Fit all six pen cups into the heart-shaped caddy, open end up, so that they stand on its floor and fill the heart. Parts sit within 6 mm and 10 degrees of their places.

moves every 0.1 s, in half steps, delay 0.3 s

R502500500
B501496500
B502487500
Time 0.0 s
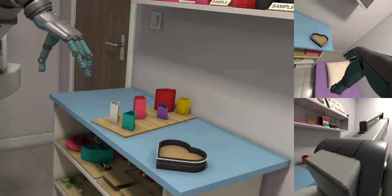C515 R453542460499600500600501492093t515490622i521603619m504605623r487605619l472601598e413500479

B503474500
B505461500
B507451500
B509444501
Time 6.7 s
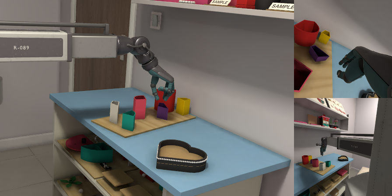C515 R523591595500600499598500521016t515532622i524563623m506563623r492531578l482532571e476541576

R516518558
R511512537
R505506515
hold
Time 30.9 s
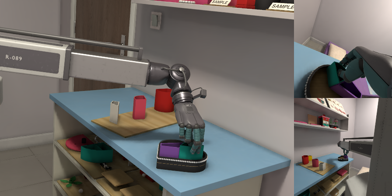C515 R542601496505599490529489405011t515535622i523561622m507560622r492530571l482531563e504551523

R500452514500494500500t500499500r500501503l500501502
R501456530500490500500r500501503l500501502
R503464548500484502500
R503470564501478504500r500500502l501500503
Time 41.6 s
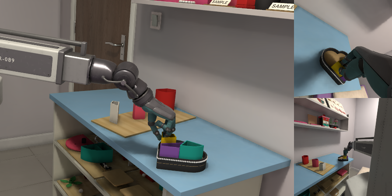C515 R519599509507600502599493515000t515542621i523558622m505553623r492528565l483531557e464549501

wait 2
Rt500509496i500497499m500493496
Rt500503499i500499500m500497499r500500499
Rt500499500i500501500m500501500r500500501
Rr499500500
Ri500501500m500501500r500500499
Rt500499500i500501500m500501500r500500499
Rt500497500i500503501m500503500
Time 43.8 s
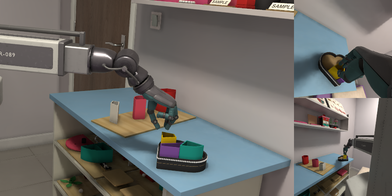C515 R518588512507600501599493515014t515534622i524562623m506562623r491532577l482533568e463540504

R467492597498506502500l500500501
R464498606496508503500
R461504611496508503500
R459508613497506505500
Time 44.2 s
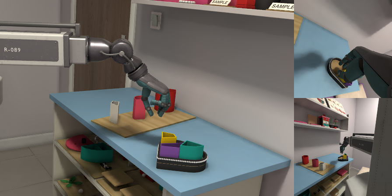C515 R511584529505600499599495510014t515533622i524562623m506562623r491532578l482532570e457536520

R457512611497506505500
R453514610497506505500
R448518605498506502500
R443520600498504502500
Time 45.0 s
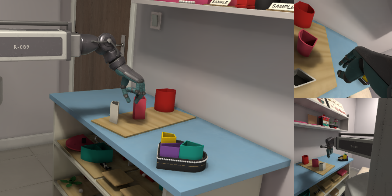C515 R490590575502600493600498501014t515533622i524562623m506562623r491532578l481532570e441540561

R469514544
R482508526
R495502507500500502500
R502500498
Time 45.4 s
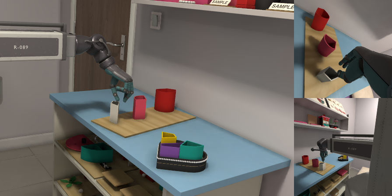C515 R481594588501600491600499500014t515533622i524562623m506562623r491532578l481532570e434542573

hold
hold
R502506498
R503514495
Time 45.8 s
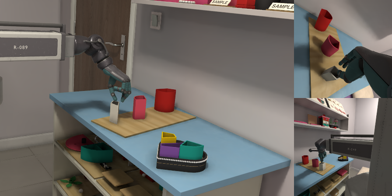C515 R480594589500600491600500500014t515533622i524562623m506562623r491532578l481532570e433542574

R503522495
R501526496
R502524498
R502516498t500502500i500498500m500499500
Rt500505500i500495499m500495500
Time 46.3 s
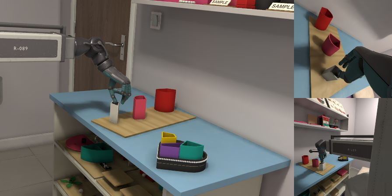C515 R480597589500600491600500500014t515533622i524562623m506562623r491532578l481532570e434546574

hold
Rt500502499i499498499m500499499l501500500
Rt501507497i499496499m500497498r500499498l501500499
Rt500500501i500499500m500499500r500499500l501500501
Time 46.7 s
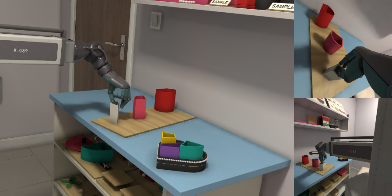C515 R480600589500600491600500500008t515536622i524559622m506559623r491532578l481532570e434548573

Rt500502501i500502501m500497501l500500501
Rt500496501m500497501
Rt500497500m500496500
Rt500506498i500497499m500498499r500500499l501500500
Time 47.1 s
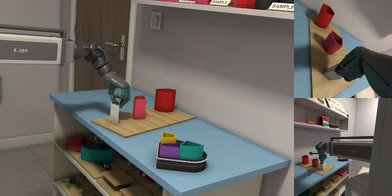C515 R480600589500600491600500500003t515539622i524556621m506557622r491531578l482532570e434548573

Rt501514495i499493498m500497497r500499496l501500497
Rt502518492i499491497m499495496l502499496
Rt502515494m499493496r500499496
Rt502513495r500499496l502500496
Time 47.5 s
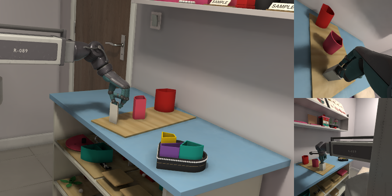C515 R480600589500600491600500500001t515540622i523556622m506554622r491531578l482532570e434548573

Rr500499496l502500496
Rr500499496l501499496
Rr500499496l500499496
hold
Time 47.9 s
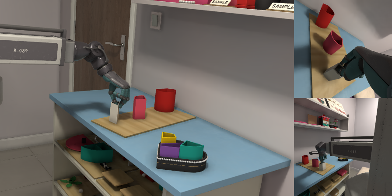C515 R480600589500600491600500500000t515542621i524555621m506555622r492530573l483531565e434548573

R502496498r500499496l501500497
R502490498r500499496
R502480498
R504472497t502514494r500500497l500501499
R516468485500490502500
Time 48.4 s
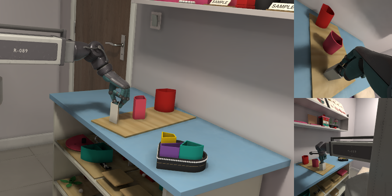C515 R480600589500600491600500500000t515542621i524555621m506555622r492528568l484530559e434547573

R531468468502476502500
R550470450502460502500r500501497
R564474436504448501500
R578478423504438501500
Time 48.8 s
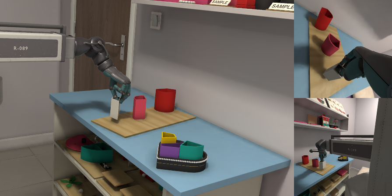C515 R482594587500600491600501505000t515542621i524555621m506555622r492528566l483531557e436542569

R585480416504432501500
R586484414504428499500
R585488410506426499500
R585492408506426499500
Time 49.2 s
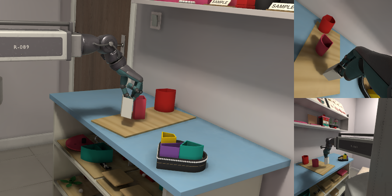C515 R496589573501600494590502543000t515542621i524555621m506555622r492529565l483531557e453537548

R585494406506426497500
R580498404503426495500
R576502403503426495500
R570506402503426495500
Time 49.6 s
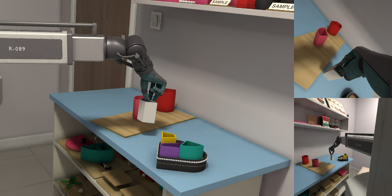C515 R514587554502600499555500584000t515542621i524555621m506555622r492529565l483531557e480537523

R564510403501428496500
R549512410499432494500
R534514419499438494500
R519514434499448496500
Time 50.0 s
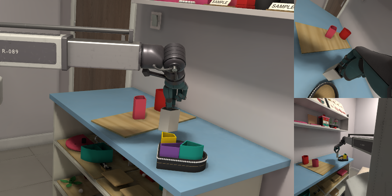C515 R529587534505600504504496600000t515542621i524555621m506555622r492529565l483531557e508538503

R505512450498462498500
R499508472496478499500
R498504488498492500500
hold
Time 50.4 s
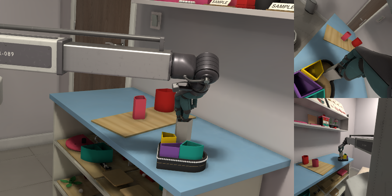C515 R536590519507600507463496593000t515542621i524555621m506555622r492529565l483531557e523540492

R500500500
hold
hold
R500500500
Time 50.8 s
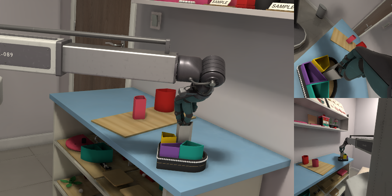C515 R535591516506600507457496590000t515542621i524555621m506555622r492529565l483531557e523541492

R498500500
hold
R500500500
hold
hold
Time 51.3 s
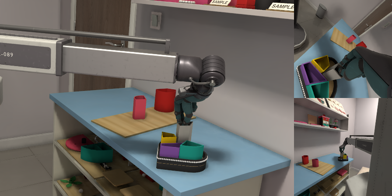C515 R535591516506600507457497590000t515542621i524555621m506555622r492529565l483531557e523540492

R499500496
R495502495500498498500
R493504493
R492506491
R494506491500498500500
R497508494
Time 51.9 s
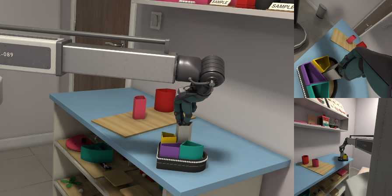C515 R535591516507600506456497590000t515542621i524555621m506555622r492529565l483531557e522541492

R500510498
R502510498
R502510498500502500500i498492498m500494498
R502510498
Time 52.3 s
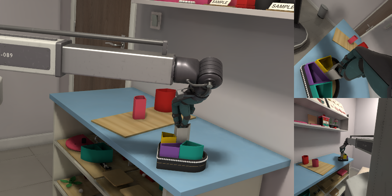C515 R534593515507600506455497589000t515542621i524555621m506555622r492529565l483531557e521542491

R501510496500502500500
R501510496500504500500
R501510496
R499510496
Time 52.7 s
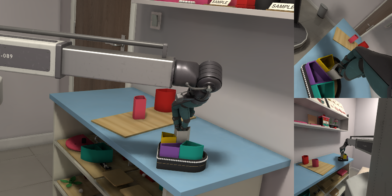C515 R534595514507600506456497590000t515542621i523554621m507555622r492529565l483531557e521544490

R500510498
R500508498
R500506498
hold
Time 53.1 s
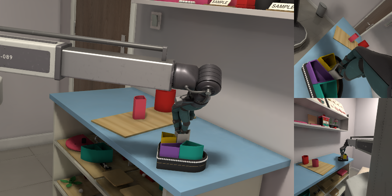C515 R534598514507600506458497591000t515542621i523554621m507555623r492529565l483531557e521546490

R502500500t503514494i499494498m499493496
hold
hold
hold
hold
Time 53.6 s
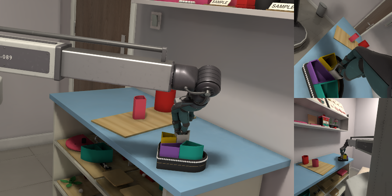C515 R534598514507600506458497591000t515541621i523554621m507555622r492529565l483531557e521546490

hold
Rt502508497i499497499m500496498r500500499
Rt500501500i500499500m500499500r500500499l501500500
Rt500499500i500501500m500501500r499500500l499500500
Rr499500500l499500500
Rt500499499i500501500m500501499r500500499l500500501
Rm500501500r501500500l501500500
Rt500496500i500504501m500504500
Rt500496500
Rt500496500m500502500
hold
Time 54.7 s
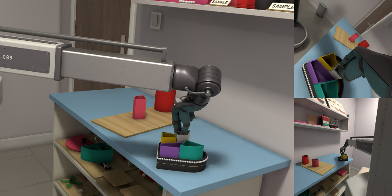C515 R534598514507600506458497590004t515538621i524557622m507558622r493529565l483531556e521546490

R500496498t501500500
R500486498
R500474498i500501500r499500503l500500502
R500460500t500499500m500501500l500500509
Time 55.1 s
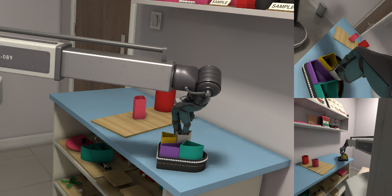C515 R534598514507600506458497590010t515535621i524560622m507560622r493529565l483531556e521546490

R497454507t499497501i500503501m500503501r499502509l500500507
R492460522500494500500l499501509
R483472542500488500500r500500505
R476480561500484498500t500499500r500501503l500501506
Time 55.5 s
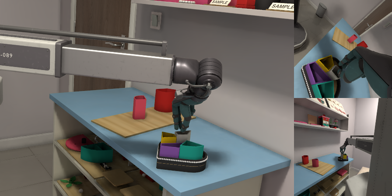C515 R534590514507600506458497591012t515534621i524561623m507561622r492529570l483531562e521540490

R469488577500482500500r500501503
R463494590500480500500
R461498598500478500500
R456500607500476500500l500501501
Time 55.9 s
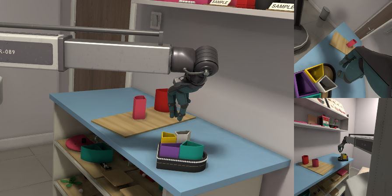C515 R529585527507600506448498585015t515533622i524563623m507563623r492531577l482532569e518535503

R455500612500476500500
R457500611500476500500
R457502611500476500500
R455504612500476500500
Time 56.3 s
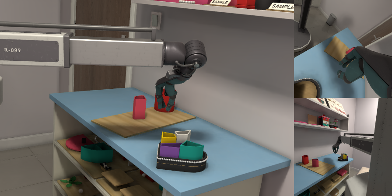C515 R519585549506600507434499575016t515532622i524563623m507563623r492531578l482532570e513535525

R455504612502476500500
R457504609502476502500
R459506609502478502500
R460510605502480500500
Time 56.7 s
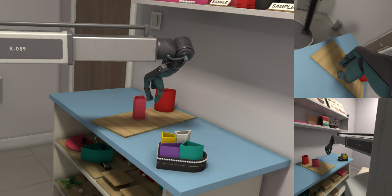C515 R510586574506600507422500562016t515532622i524563623m507563623r492531578l482532570e507535549

R461512600500482500500
R465514590500484500500
R471516576502488500500
R478516559502490500500
